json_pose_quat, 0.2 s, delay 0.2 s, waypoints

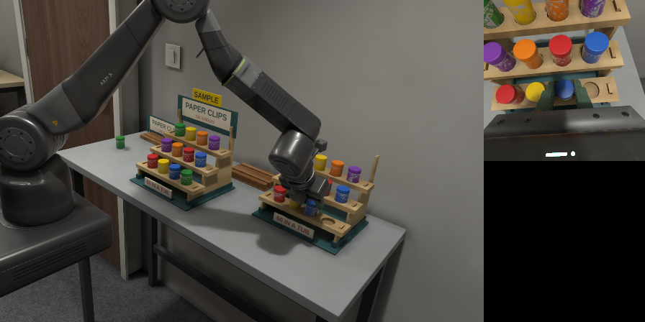R 550 -430 910, 66 0 -75, 1 -100 0, 32. Base. Camera -241 -808 1358, 73 57 -38, 64 -76 9
{"arm": {"position": [0.550, -0.430, 0.910], "rotation": [0.000, -0.936, -0.005, -0.353], "gripper": 0.032}, "base": [0.000, 0.000, 0.000]}

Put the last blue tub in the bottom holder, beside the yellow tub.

{"arm": {"position": [0.550, -0.430, 0.909], "rotation": [0.002, -0.937, -0.002, -0.351], "gripper": 0.040}}
